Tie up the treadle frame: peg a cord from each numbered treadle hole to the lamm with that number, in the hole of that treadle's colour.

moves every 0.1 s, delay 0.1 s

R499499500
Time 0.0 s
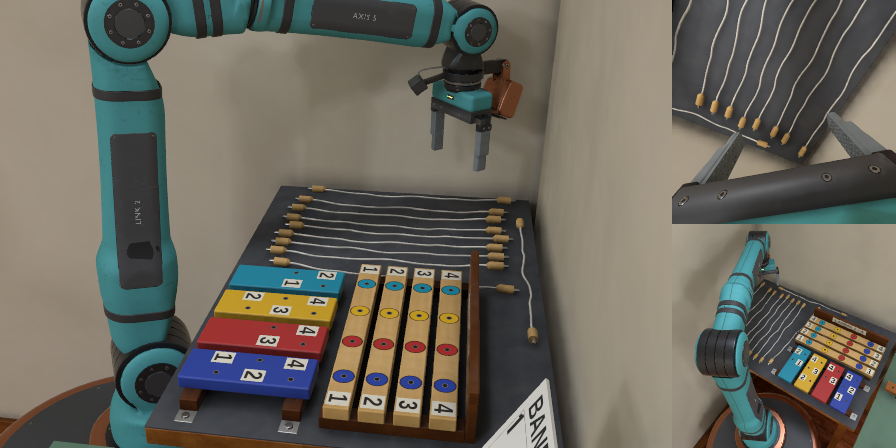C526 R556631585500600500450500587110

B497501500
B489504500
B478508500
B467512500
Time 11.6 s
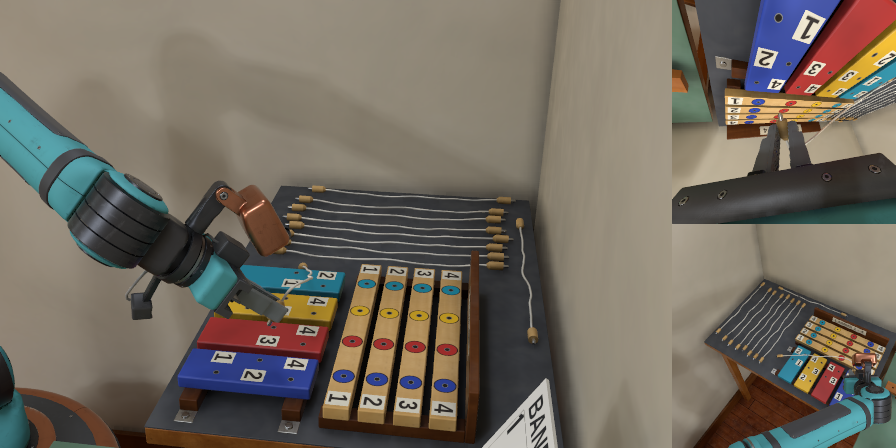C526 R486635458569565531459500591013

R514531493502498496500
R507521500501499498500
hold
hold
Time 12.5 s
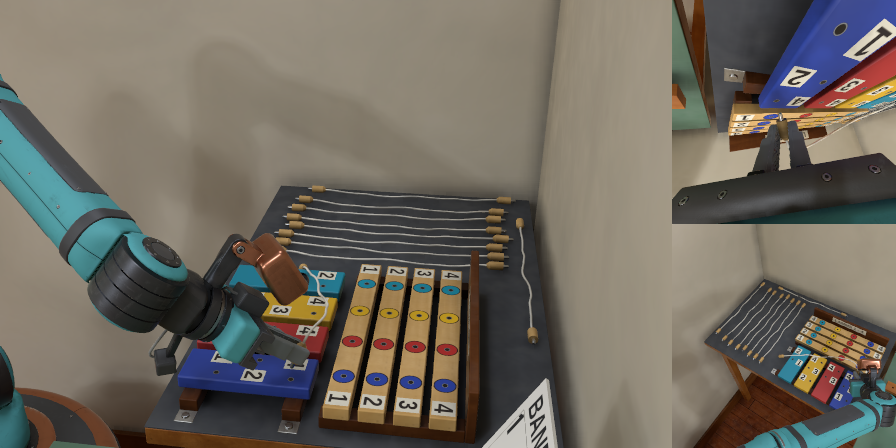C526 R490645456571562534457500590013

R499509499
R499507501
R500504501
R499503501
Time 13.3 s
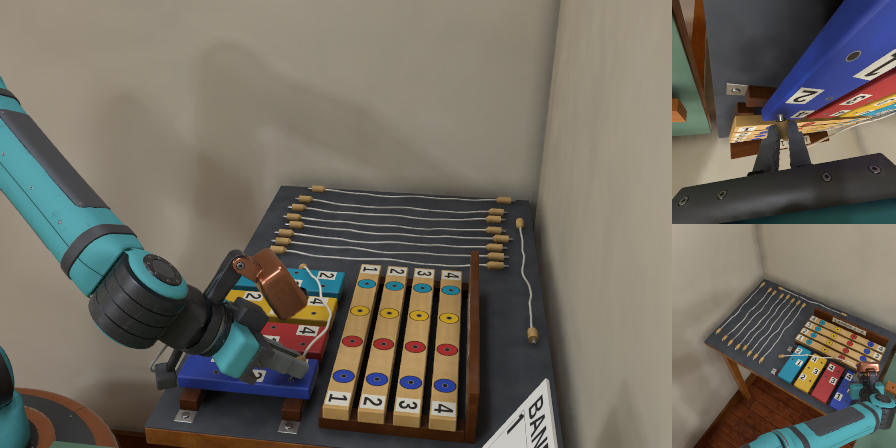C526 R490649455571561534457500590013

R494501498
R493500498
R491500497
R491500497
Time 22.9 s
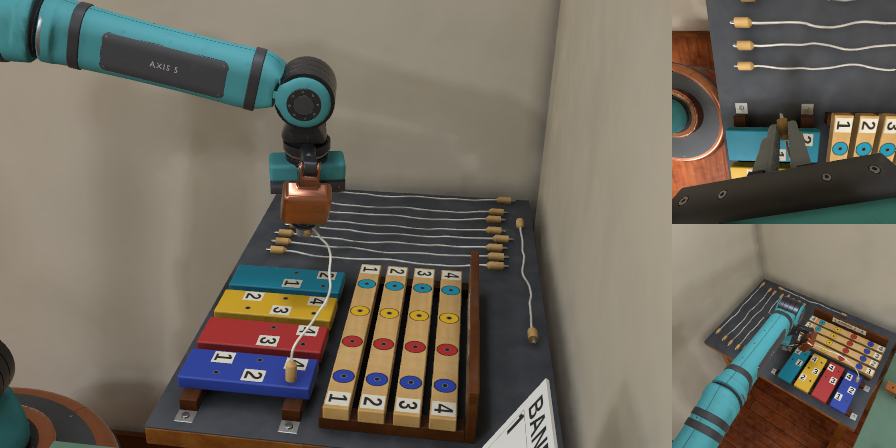C526 R492637528499600506600500507013

R529483446482501499500
R530491444482501499500
R531496443482501498500
R531498442482501498500
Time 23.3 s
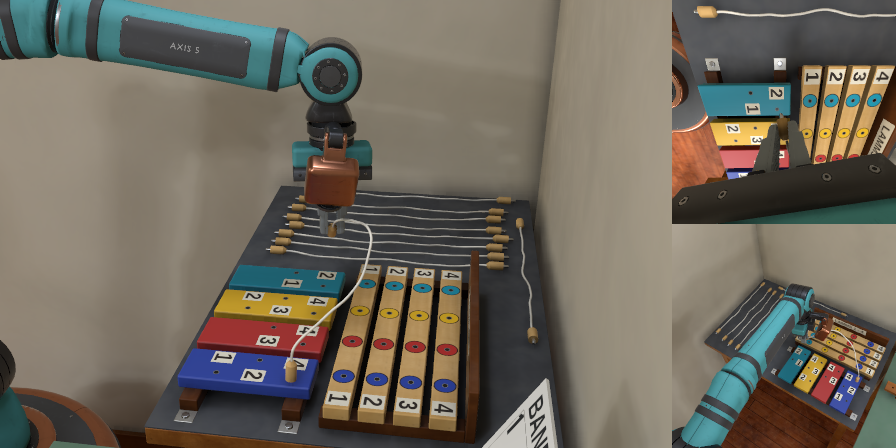C526 R503631509500599485600501506013

R531499442482501499500
R531499442482501499500
R532500442482501499500
R531499443482501499500
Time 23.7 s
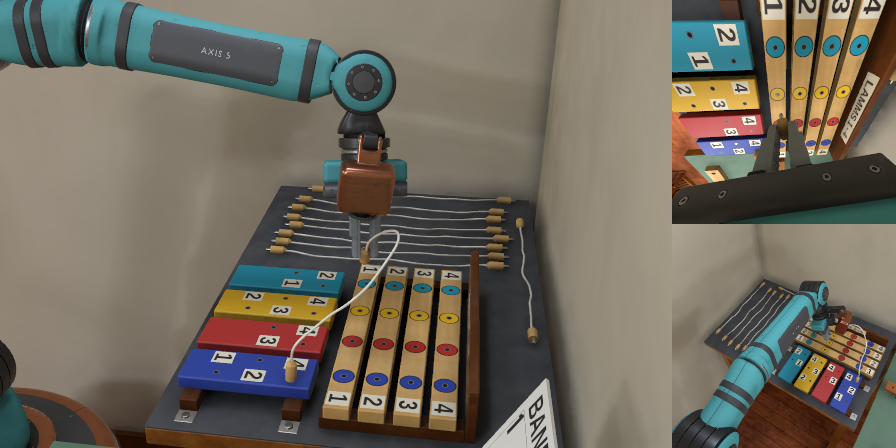C526 R514631488501593464600501504013

R531499443482501499500
R531500443482502499500
R531502443482501499500
R529506445483501499500
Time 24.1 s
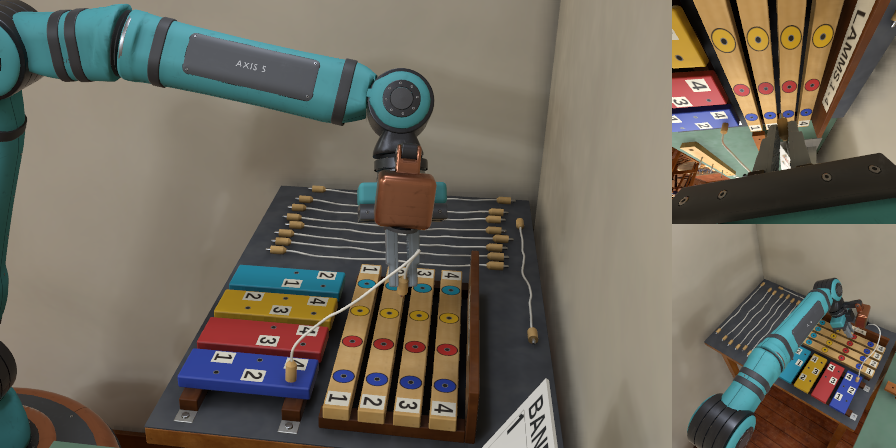C526 R525631468501584445600501502013

R523517451484501499500
R516527461487501499500
R508531474490500499500
R503527484493500499500
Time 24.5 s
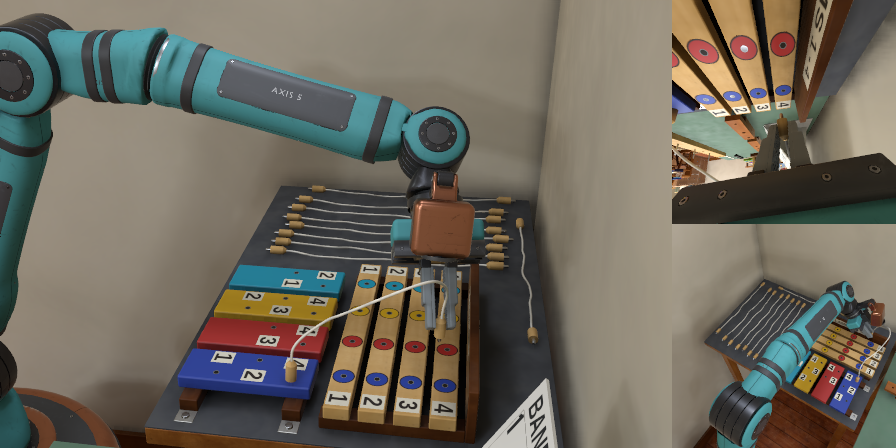C526 R533638451500573431600500500013

R500517493
hold
hold
hold
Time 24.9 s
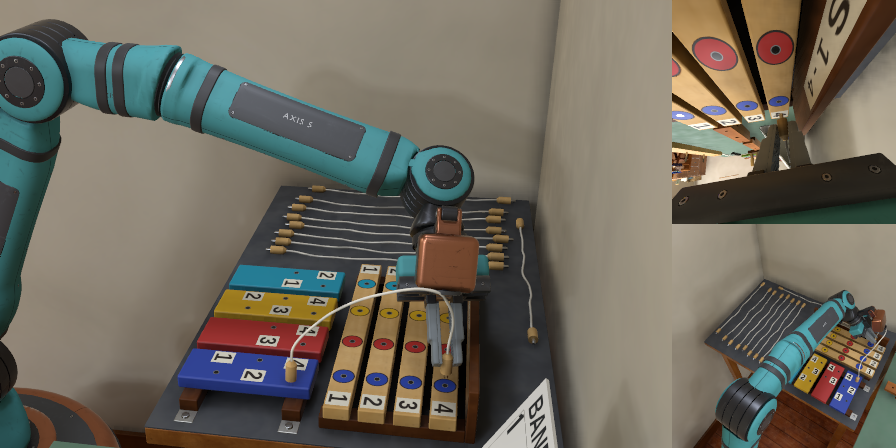C526 R534644448501569428600500501013

hold
R499503502
R499508503
R499511503
R499509501
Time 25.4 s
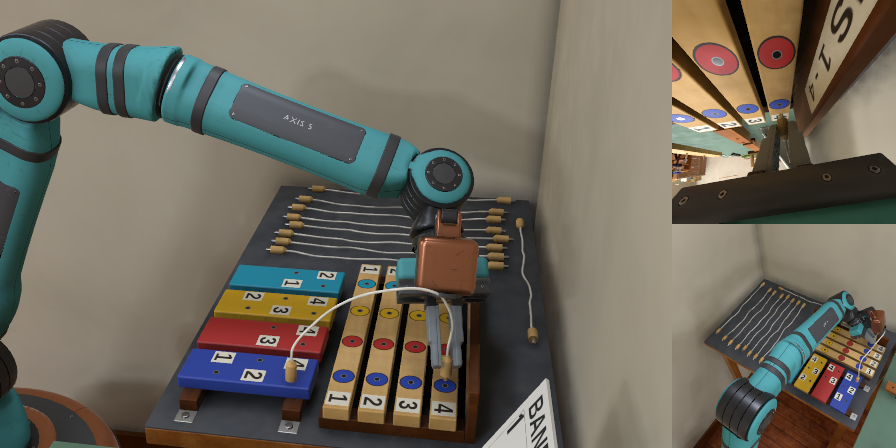C526 R534646449501569428600500501013

R498506499
R498503498
R498504499501500501500
R499504500501500501500
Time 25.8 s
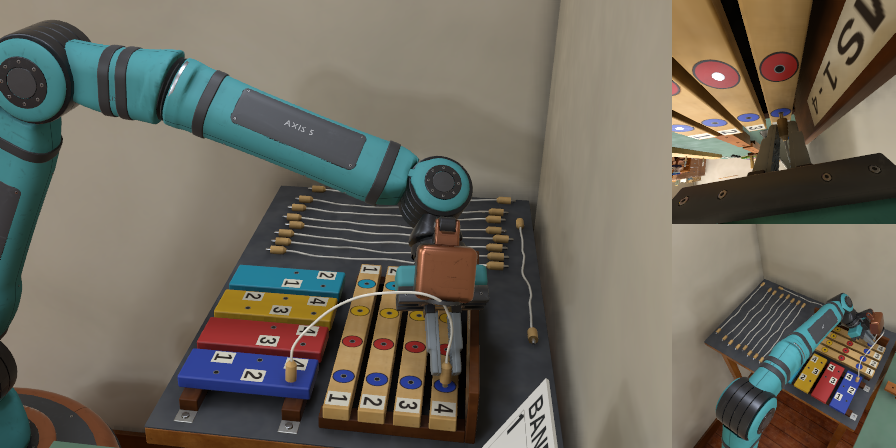C526 R534648449501569428600499501013

R499504501
R499505502
R498505500
R498503498
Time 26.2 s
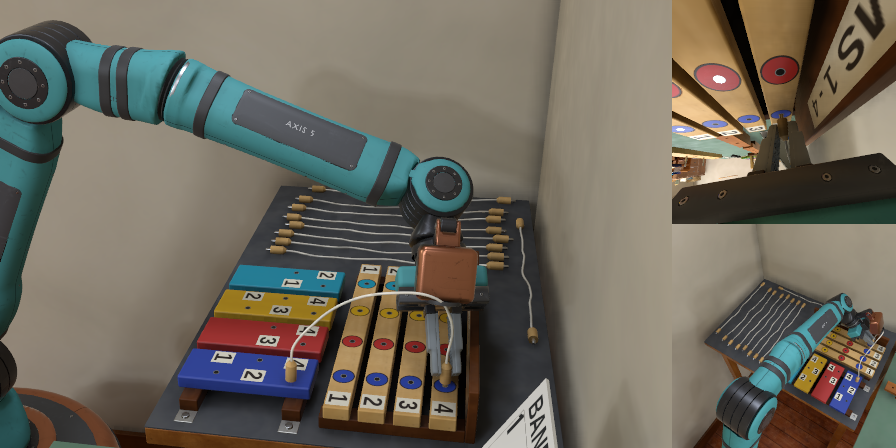C526 R534649449501569428600500501013

hold
hold
R498504498
R498507498
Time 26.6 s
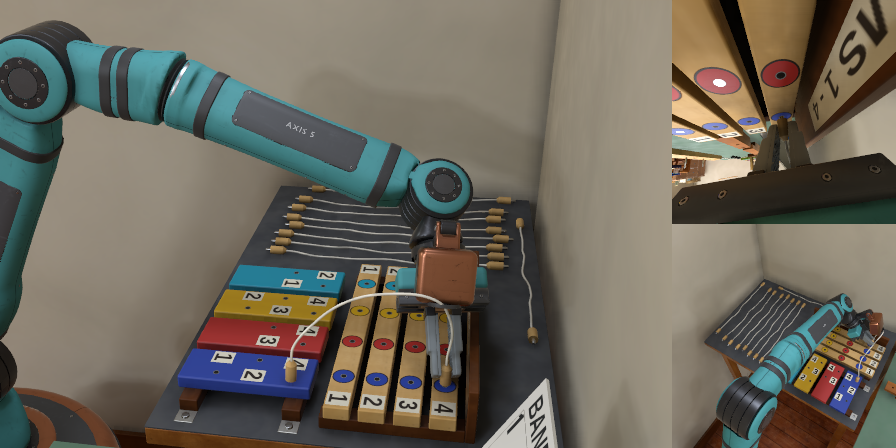C526 R534649449501570428600500501013

R498510498
R498511498
R498509498
hold
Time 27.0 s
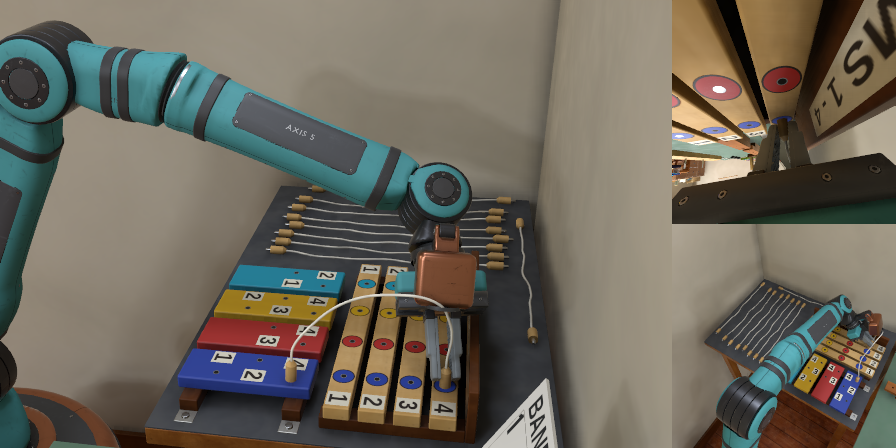C526 R534650450501569427600499501013

hold
R498503498
R498497499
R498496499
hold
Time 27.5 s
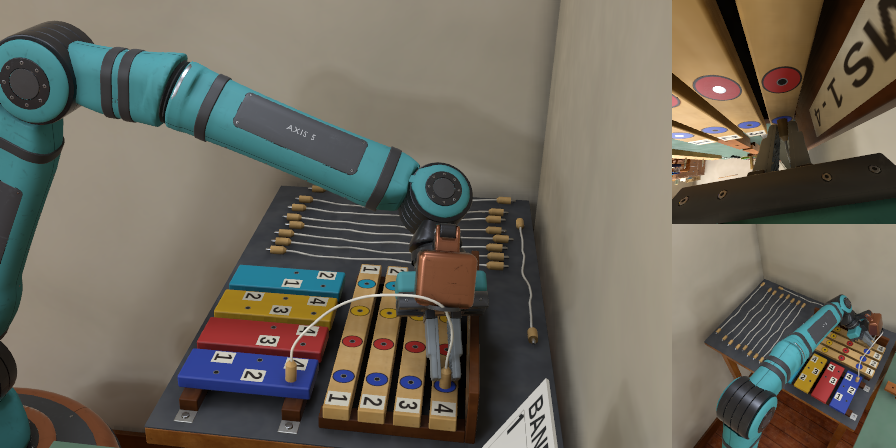C526 R534650449500570428600500501013

hold
hold
R498496499499500500510
R498496499499500500508
hold
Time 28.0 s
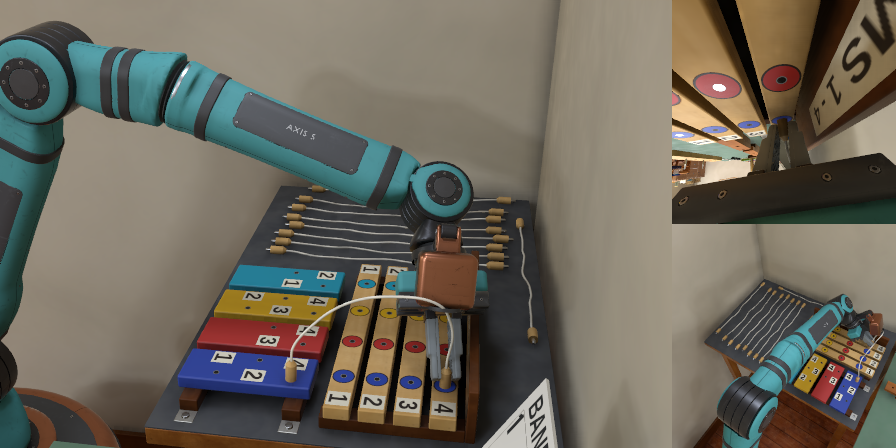C526 R534650449501570429600500501022

hold
R499493504500499500500
R498482509502498500500
R495471518504494500500
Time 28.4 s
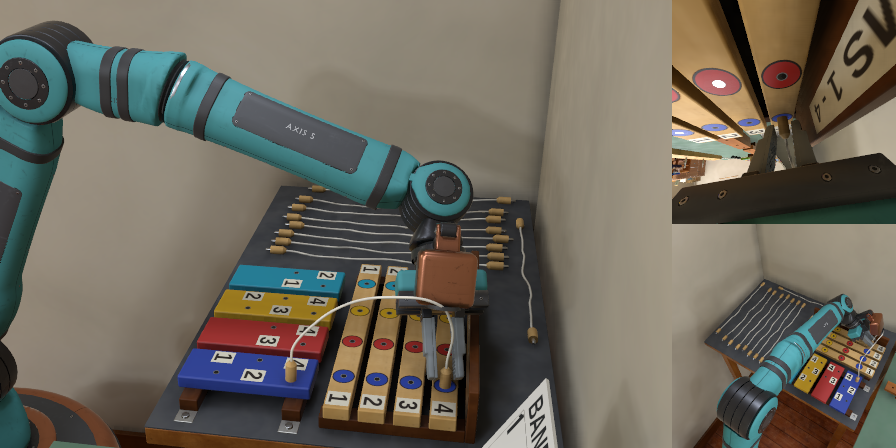C526 R534649449501570428600500501021

R490465529507490500500
R484468538510486501500
R479475543512484501500
R476485545512482502506
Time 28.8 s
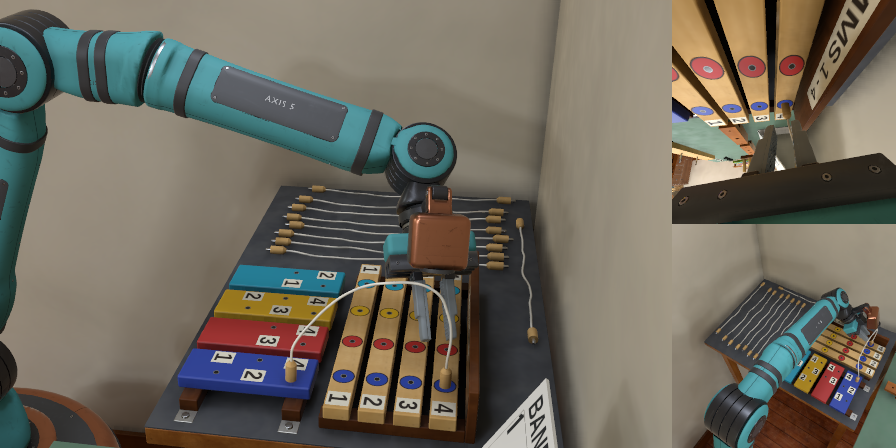C526 R531639458507575434599500512021

R475491546512482503500
R475495547512482504500
R475497548512482504500
R474498549512482505500
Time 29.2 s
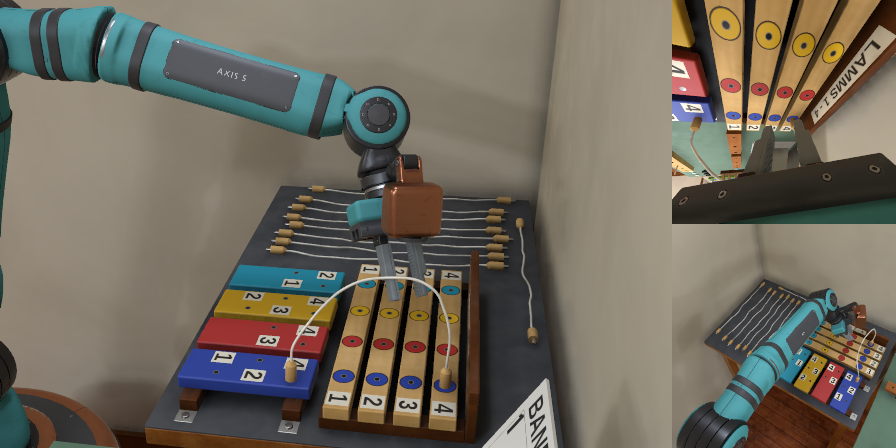C526 R522635477518585451593501536027

R473498549512482506500
R473498548512482507500
R474499549511482507500
R474499549511483507500
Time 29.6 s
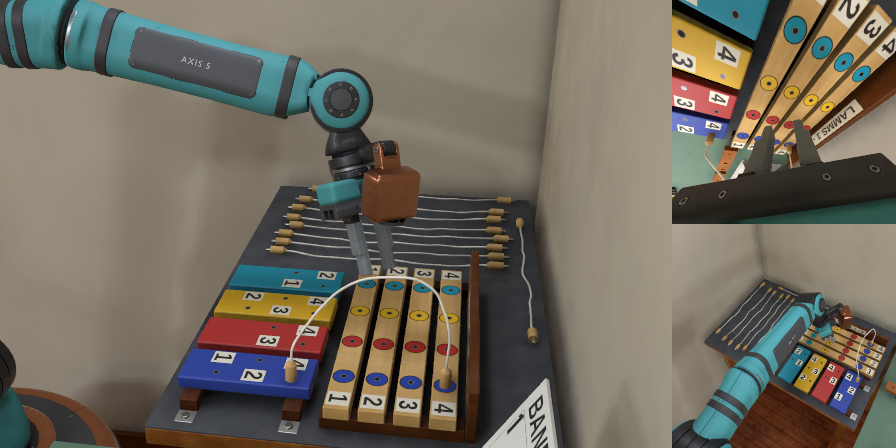C526 R514635492521591465584501554027

R474499549510483508500
R473499548510482509500
R474499548509482510500
R473499548509482510500
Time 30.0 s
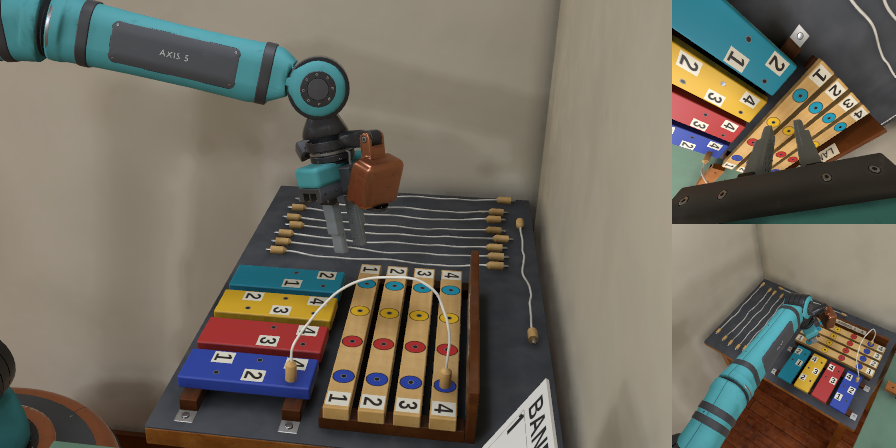C526 R504635512517597483568500573027

R474499549508482510500
R473499548508482511500
R473500549507482511500
R474501548506482512500
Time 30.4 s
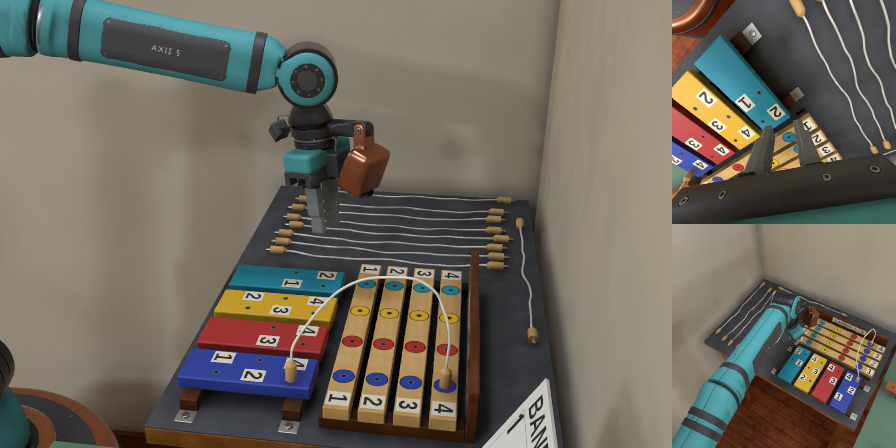C526 R496635527509599494553500585027

R474503548505482512500
R475507546505483512500
R476513543505483512500
R479518535504485511500
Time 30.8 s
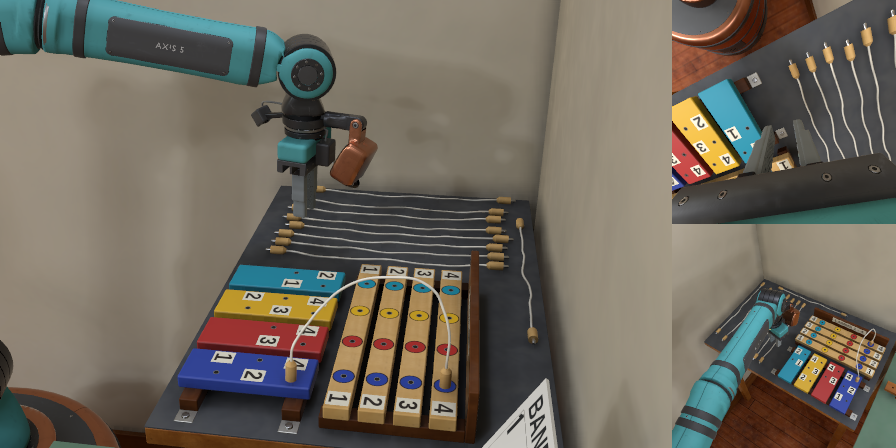C526 R487637546494600502530500595027

R485522525502488509500
R491520514501492506500
R496512507
hold
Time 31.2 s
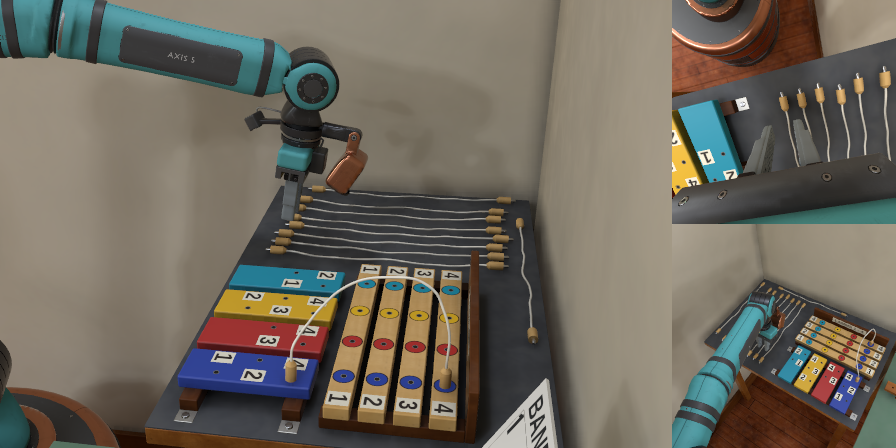C526 R482644554484599503517500599027

hold
hold
R496507500
R493516501
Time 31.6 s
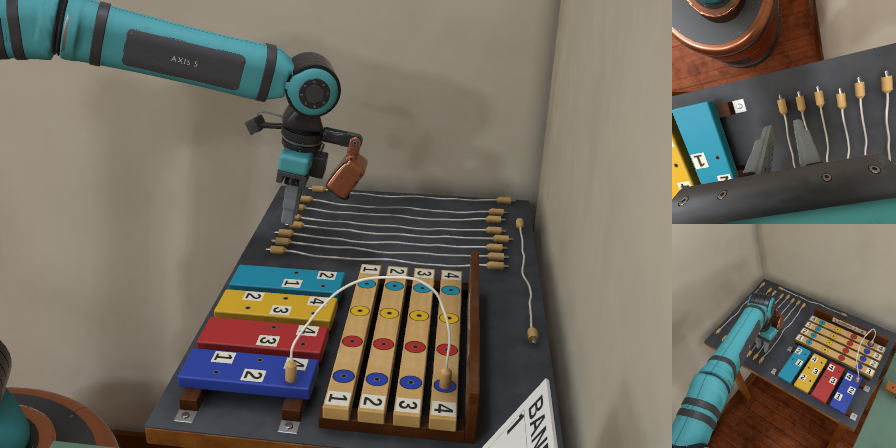C526 R482646555483599503516500599027

R489524502
R489527502
R490527502
R493524501
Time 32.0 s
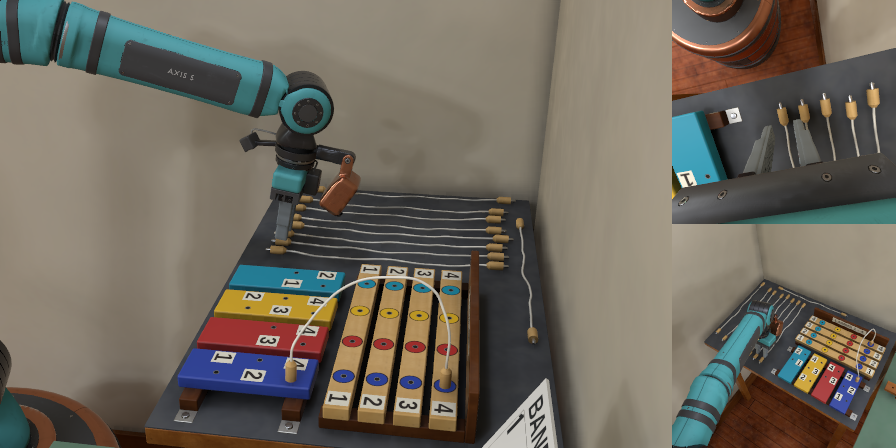C526 R478655555483598503516500599027

R496518501
R497513501
hold
R499502500
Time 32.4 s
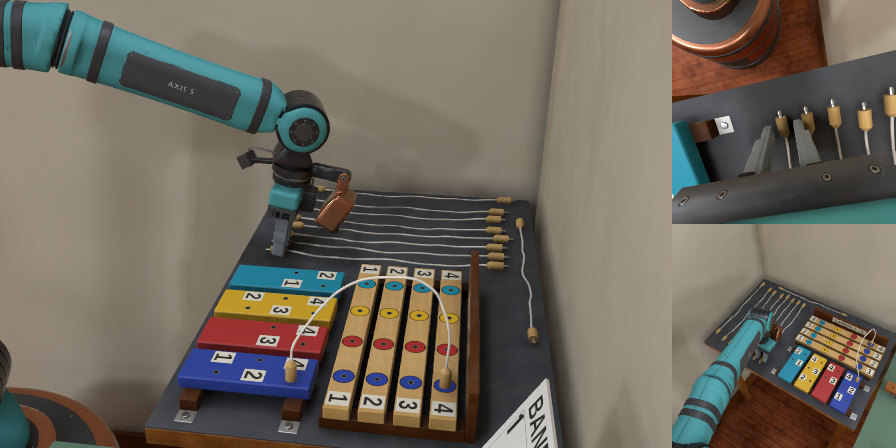C526 R477661555483598503516500599027

hold
R499499500500500500473
hold
hold
hold
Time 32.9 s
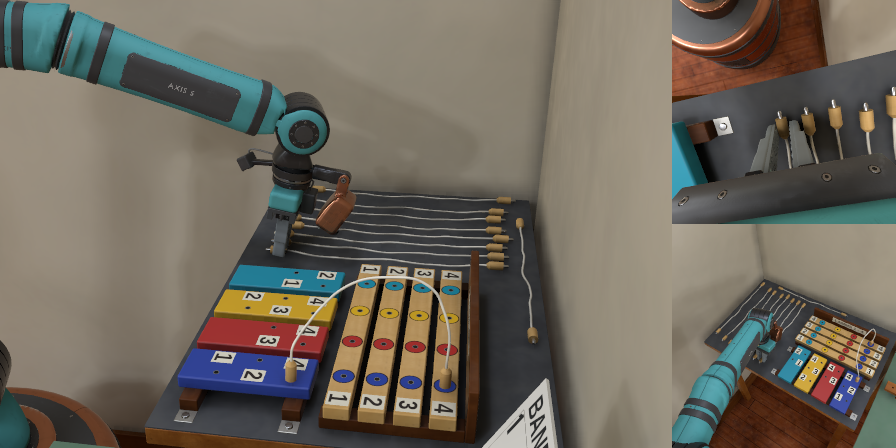C526 R477661555483598503516500599013

R499497500
R499490500
R499481500
R499473500
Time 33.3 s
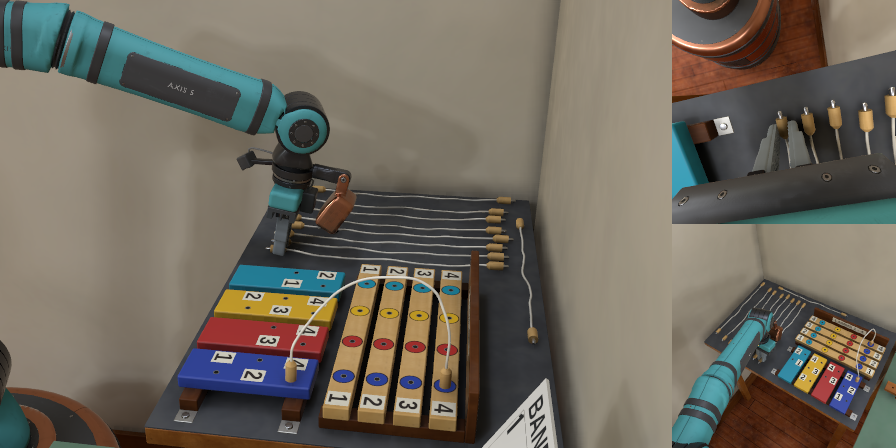C526 R477660555483598503516500599013

R499472500
R499480500
hold
hold
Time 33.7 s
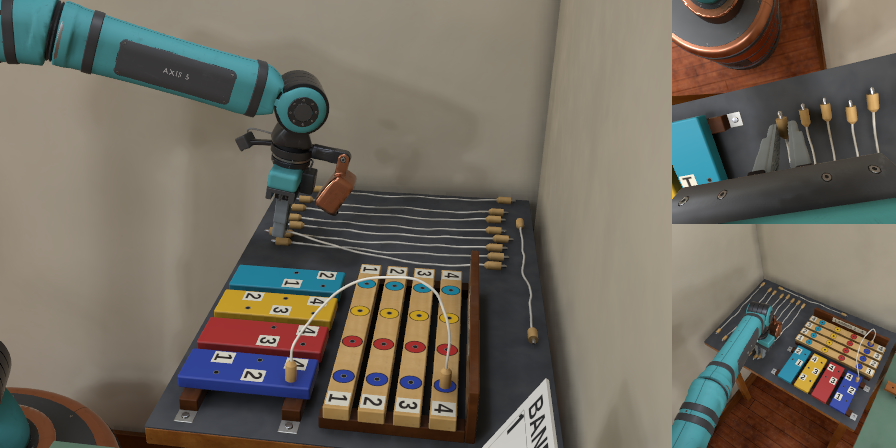C526 R477651555483599503516500599013

R499499500
hold
R498497500
R495487498500499499500
R489476495499498497500
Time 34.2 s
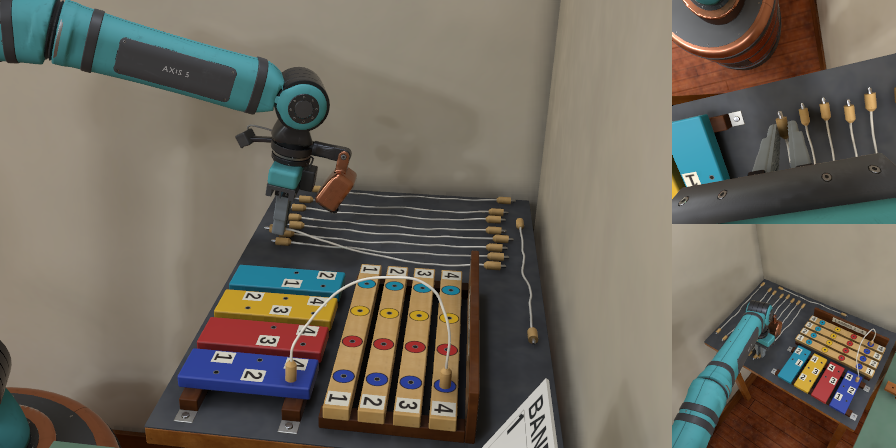C526 R477650555483598503516500599013

R477466488499497493500
R465462482499495490500
R456462477499494489500
R453463476499494489500
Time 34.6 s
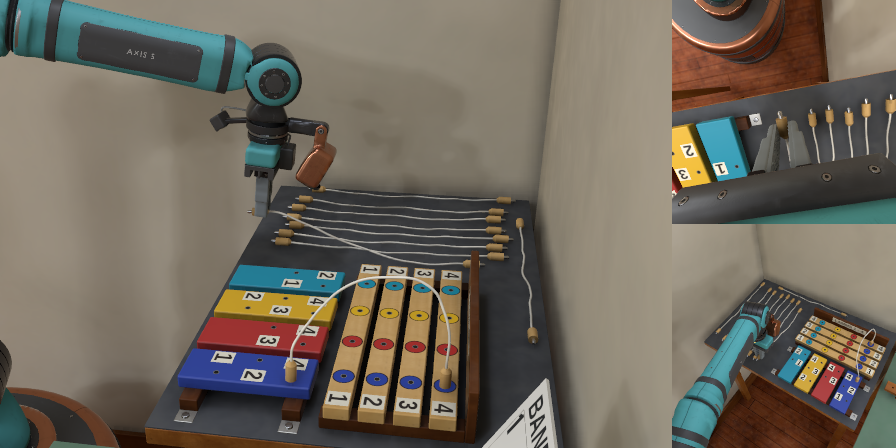C526 R469640551491600501511500599013

R452464476499494489500
R452463476499494489500
R452463476499494489500
R453463475499494489500
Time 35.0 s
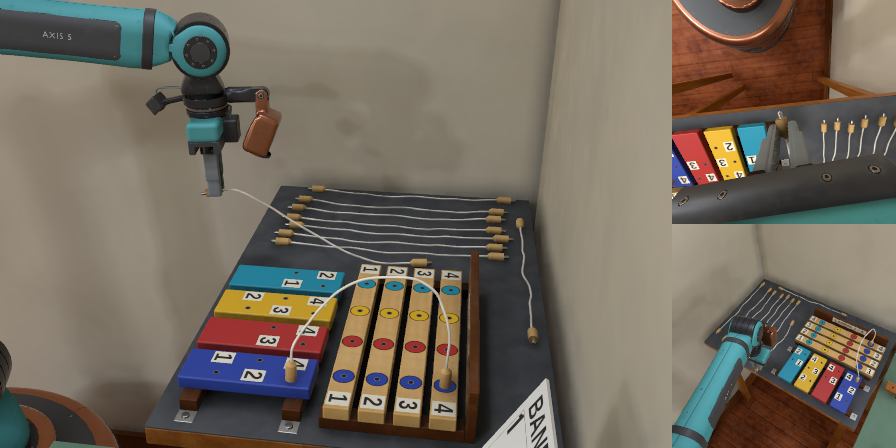C526 R452627542505600500503500600013

R453464475500494489500
R453463475500493488500
R453464474500493488500
R455466472500493488500
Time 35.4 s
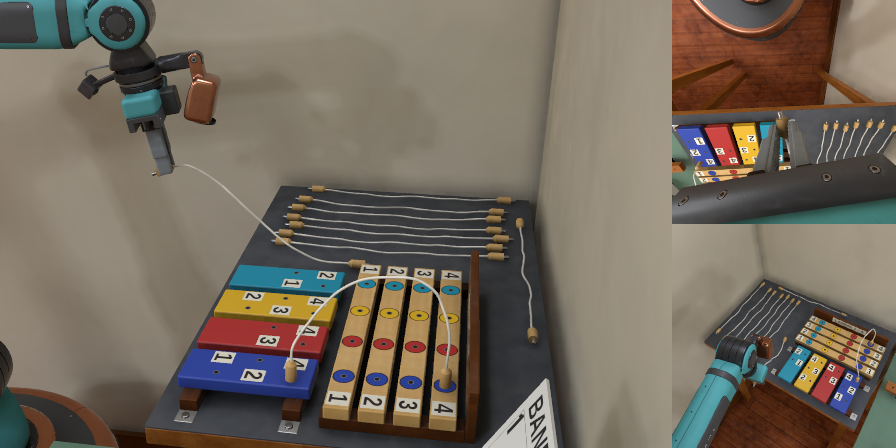C526 R435614533520598501495500600013

R468475469501494489500
R482485466501494489500
R494494463501494489500
R506502460501494489500
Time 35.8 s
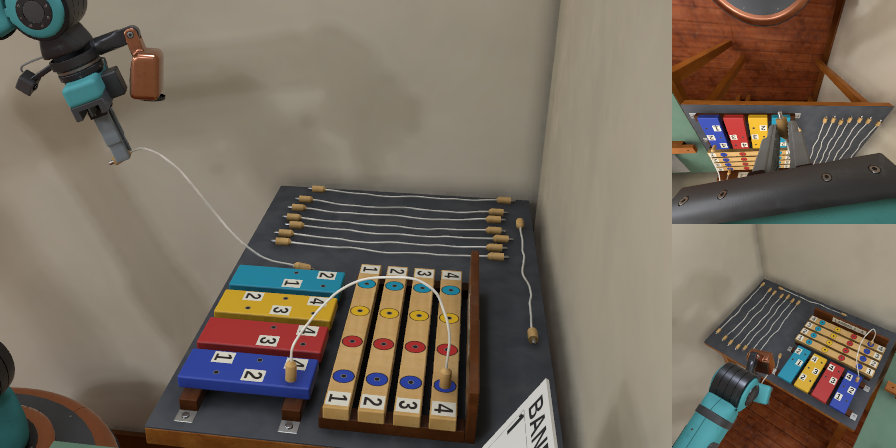C526 R424606522533594505487499599013

R516511458501495490500
R527518455502495490500
R532522452502494489500
R535523449502494489500
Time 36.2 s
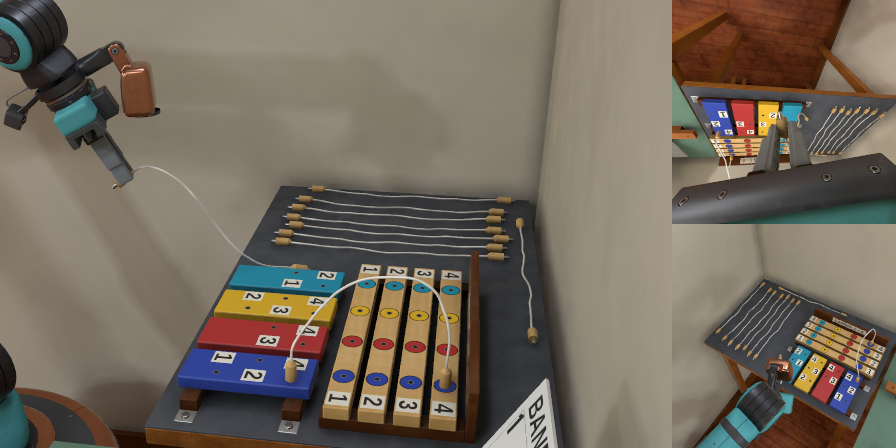C526 R431610505546588511479499598013

R535524448502494489500
R535524448503494489500
R535525448503494488500
R534524449503494488500
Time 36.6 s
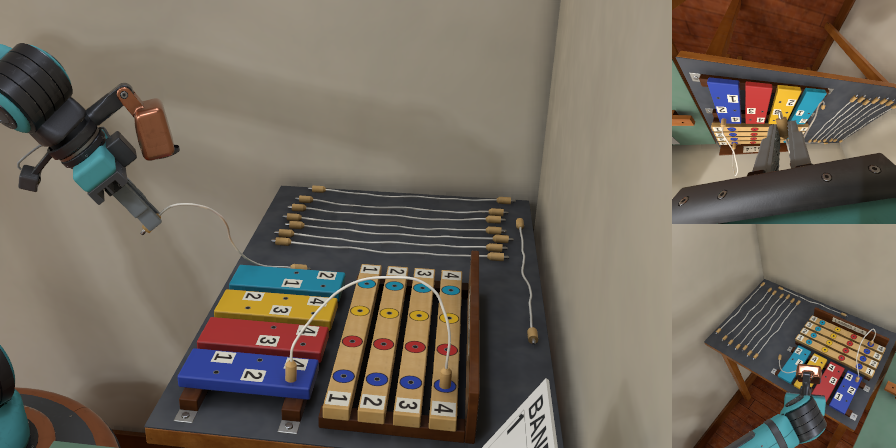C526 R442618490555582517472499596013

R534524449503494489500
R533523450504494489500
R533525451504494489500
R532528456504494490500
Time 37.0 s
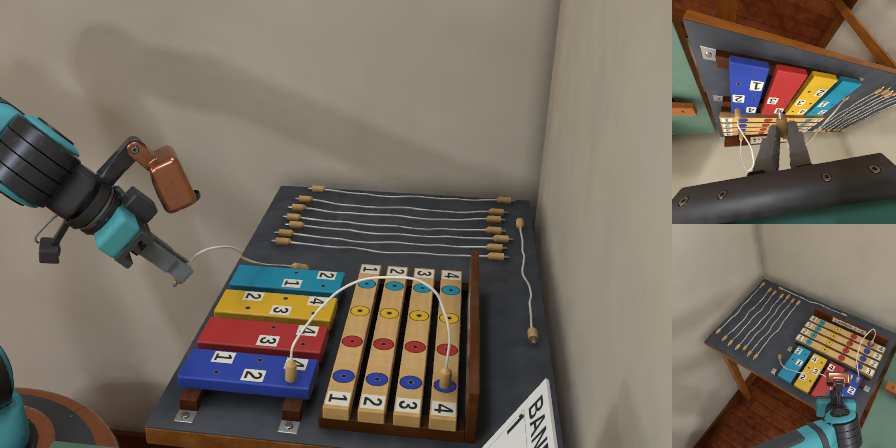C526 R455627471564572525464500593013

R530535465504495490500
R524537478503496492500
R516534491502497494500
R508524500501498497500
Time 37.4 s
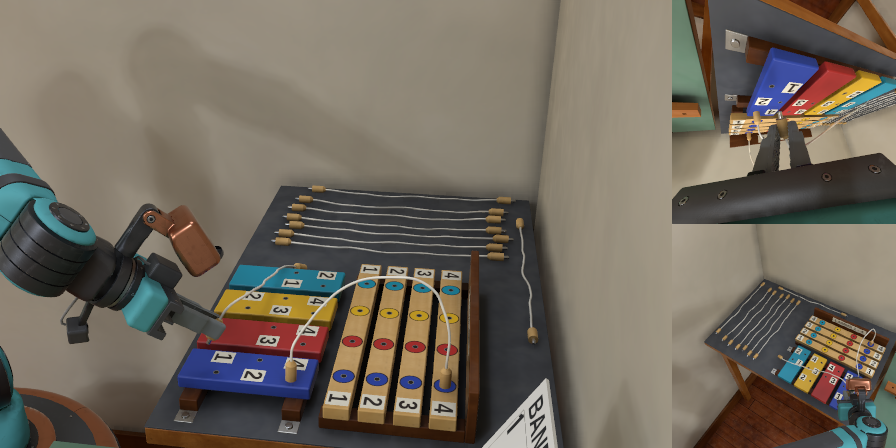C526 R465639460570563533458500591013

R503512502
hold
hold
hold
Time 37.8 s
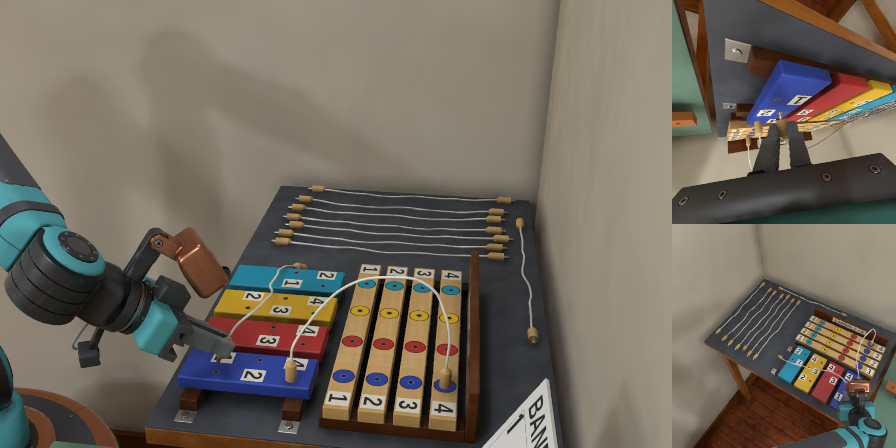C526 R467644460571562534457500590013

R498503501
R498507500
R498510500
R498509500
R499506501
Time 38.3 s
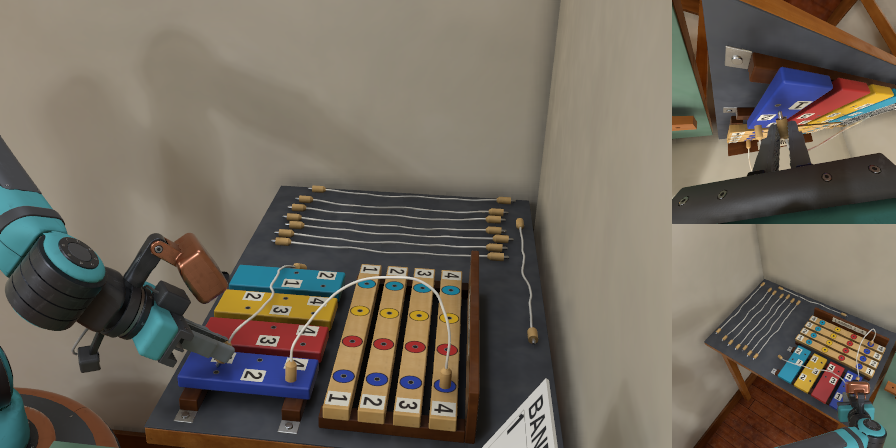C526 R467647460571562534457500590013

R500504501
R499503500
R498504500
R497504499
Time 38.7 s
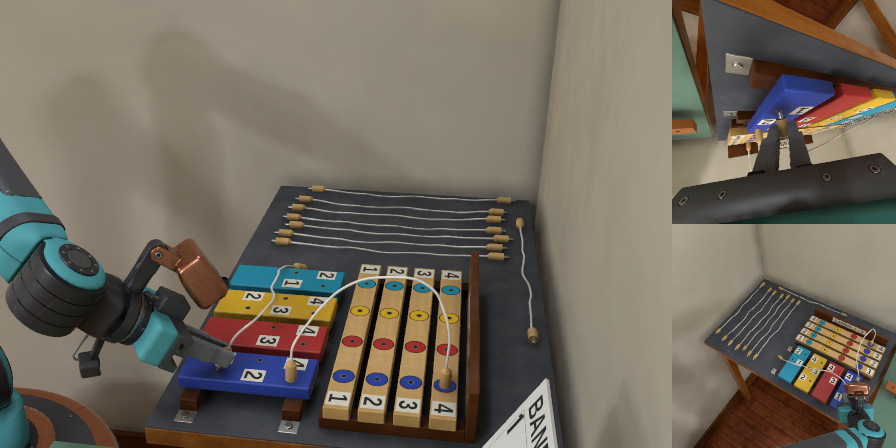C526 R467648460571562534457500590013

R496503499
R495501499
R493500498
R492500498
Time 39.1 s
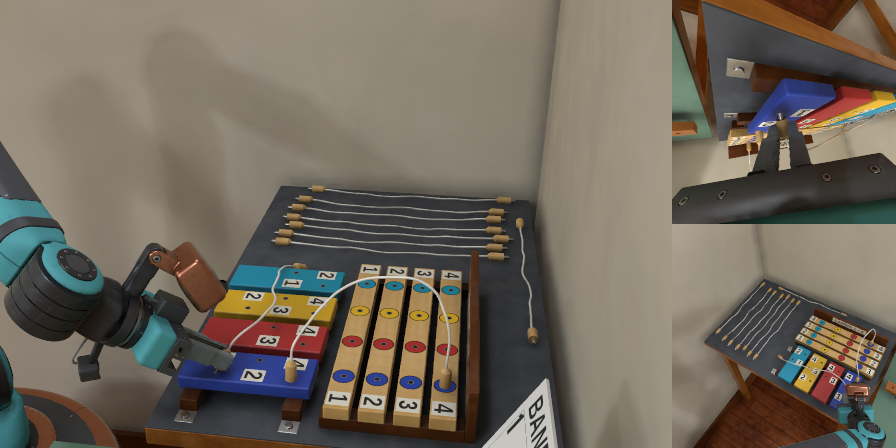C526 R466649460572561534457500590013

R491500497
R491500497
R491500497
R494500498
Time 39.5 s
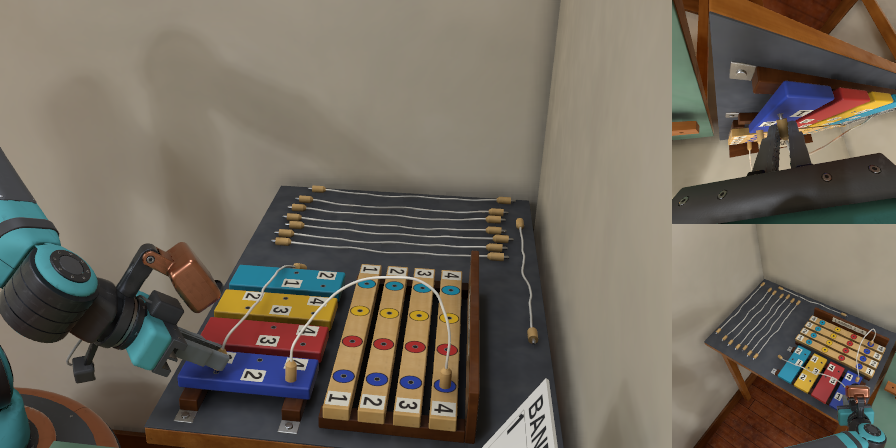C526 R465648459572561534457500590013

R497500500
hold
R499501501
R499504500
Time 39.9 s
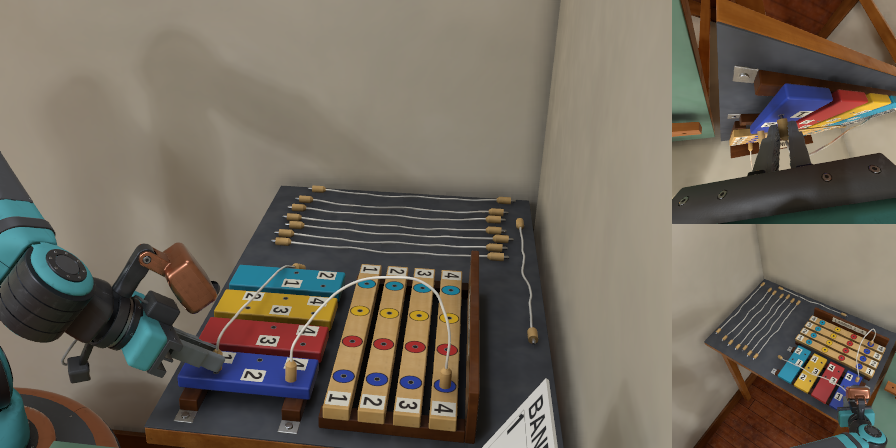C526 R464648458571561534457500590013

R499506500
R499509500
R499510501
R499510501
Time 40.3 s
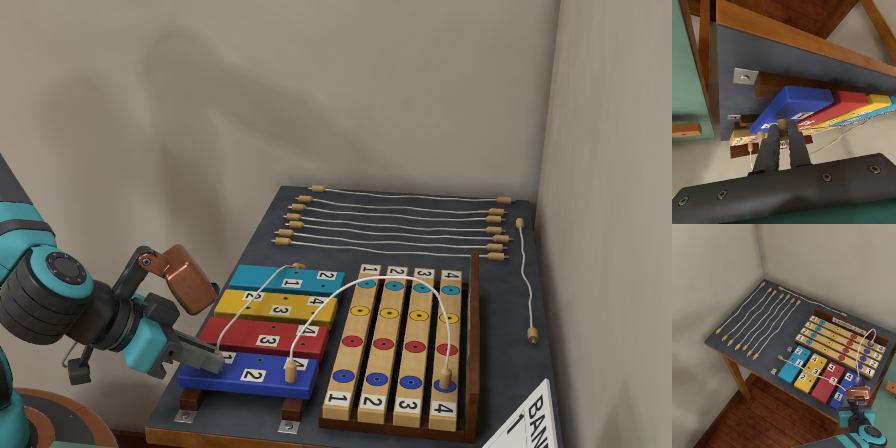C526 R464649458572561534457500590013

R499508501
hold
hold
hold
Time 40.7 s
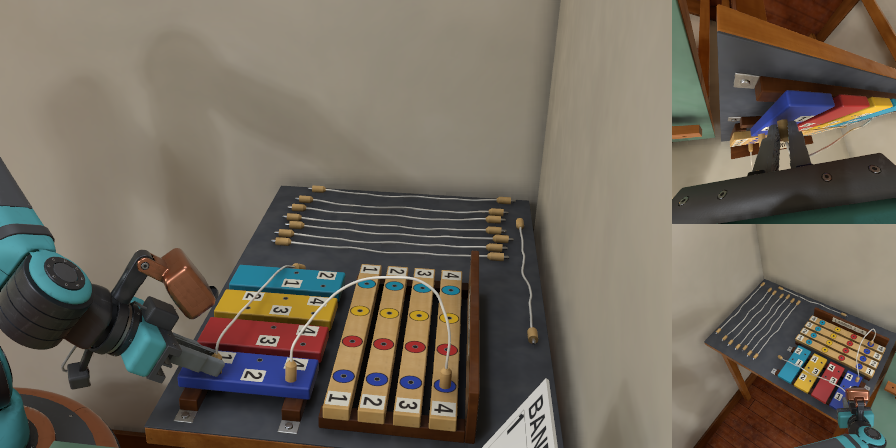C526 R464650458572560534457500590013

R499501501
R499497501
R499496501
hold
hold
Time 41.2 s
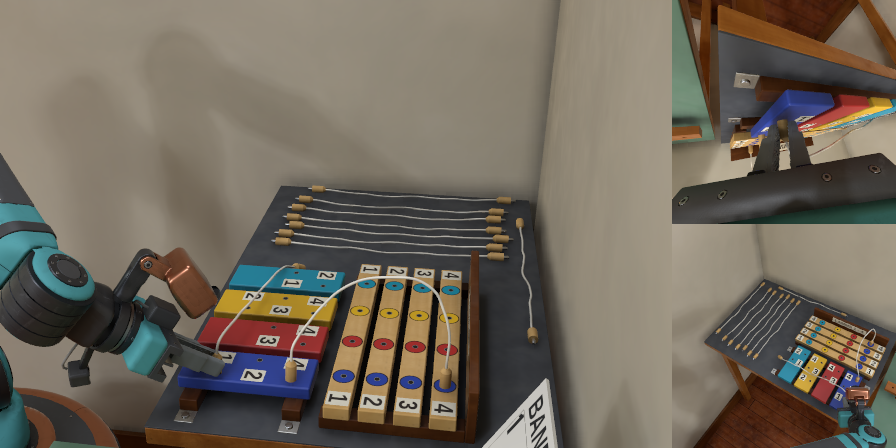C526 R464650458571562534457500590013

R499496501500500499510
R499496501500500499508
hold
hold
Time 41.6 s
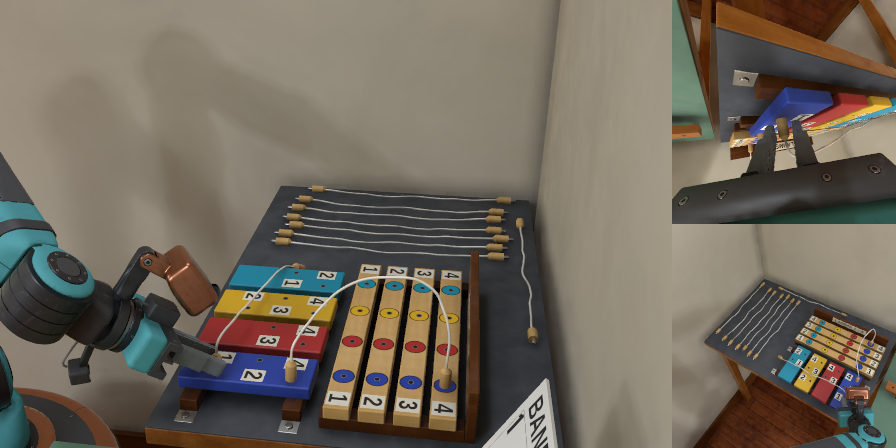C526 R464650459571562534457500590021

R498497499500501500500
R493488497500504501500
R489479496499509503500
R489474500498514505500
R492475505497518507500
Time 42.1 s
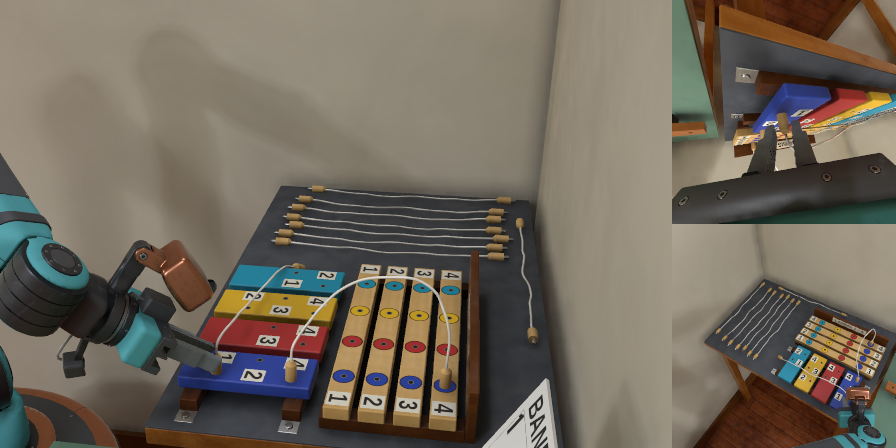C526 R461645457572563529463500593021

R496479511498520508500
R500483515498521508506
R503487518499521508500
R504489520499521508500
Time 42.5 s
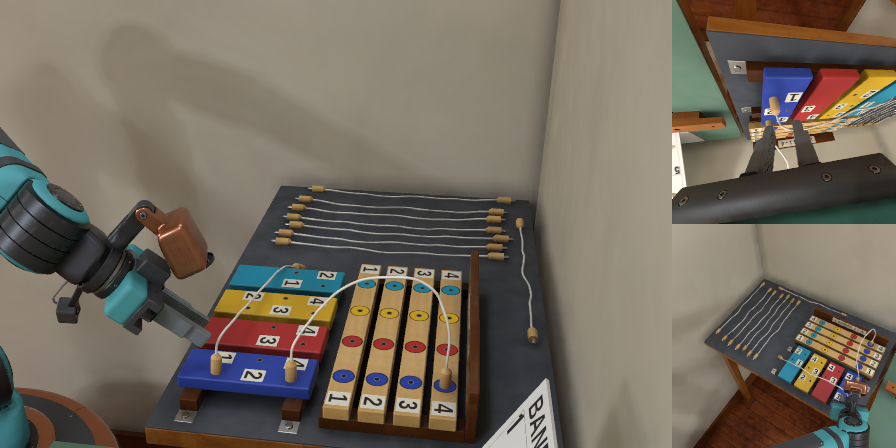C526 R461639461570570512484499599027

R504491521499521508500
R504493521500521508500
R505495521501522507500
R506496521502522507500
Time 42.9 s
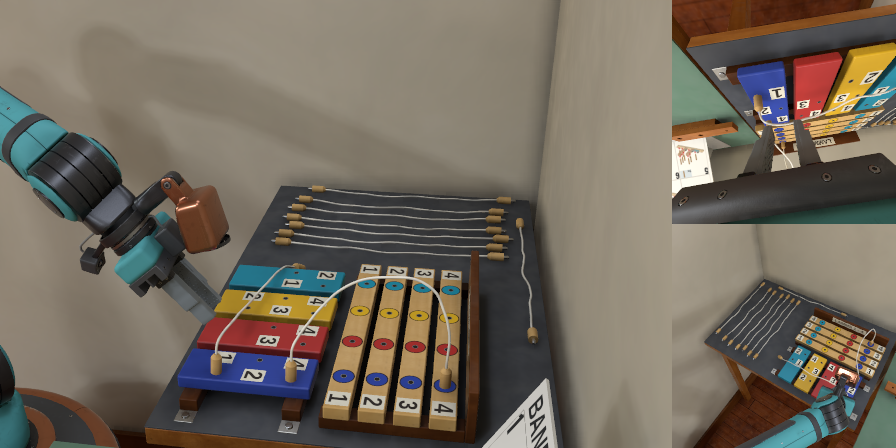C526 R463636469562578492513500599027

R505496521502522507500
R505497521502521508500
R505497521503521507500
R505498522504521507500
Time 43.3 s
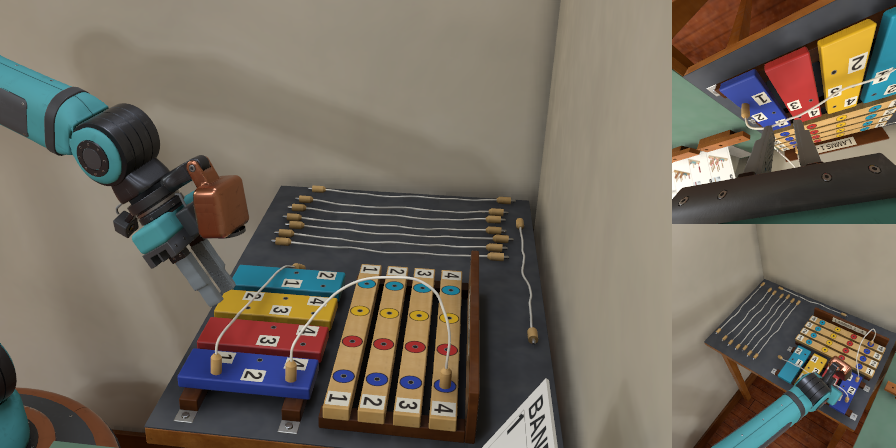C526 R465635476552583480536500593027

R505499522504522507500
R505499522505522507500
R505500522505521507500
R505499523506521506500
